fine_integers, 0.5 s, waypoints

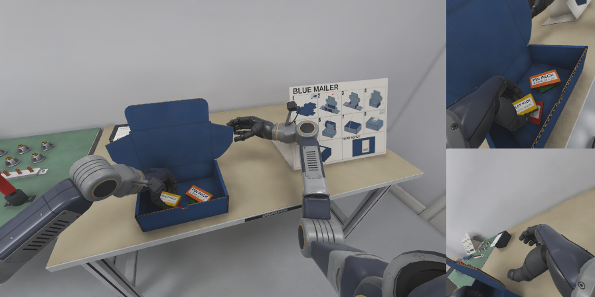R 640 -200 999, 0 98 -21, 100 0 0, 72, tips 15 3 125, 21 90 125, 4 90 125, -12 91 122, -27 92 108. L 492 47 898, -6 -16 -99, -86 50 -3, 35, tips 15 -19 124, 21 -69 126, 4 -69 125, -12 -70 121, -27 -65 109. Base. Camera 117 -22 1362, 75 -20 -62, -26 -97 0
63952,-19992,99905,-13666,-13610,-11052,7203,1480,311,12459,2092,9013,12517,391,9015,12530,-1242,9072,12185,-2723,9197,10822,49246,4683,89835,14938,-26102,1621,3513,1456,-1899,12429,2090,-6883,12567,448,-6942,12532,-1234,-6990,12131,-2744,-6464,10938,0,0,0

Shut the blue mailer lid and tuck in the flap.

63927,-19902,99912,-13662,-13609,-11056,7209,1493,342,12460,2088,8966,12516,396,8953,12530,-1238,9021,12185,-2728,9205,10832,49256,4684,88786,14971,-26102,1633,2027,1556,-3299,12229,2090,-5983,12367,451,-6584,12430,-1234,-6890,12131,-2738,-6505,10939,-7,-3,0
